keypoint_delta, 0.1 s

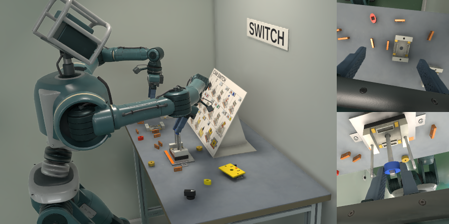R -9 660 1567, -49 86 -13, 25 0 -97, 26. L -121 615 1847, -18 98 -2, -11 0 99, 94. Base. Camera 1586, -2 35 94, 100 7 0

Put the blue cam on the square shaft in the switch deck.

R499524500508500476495500524 L500500500 B500500500
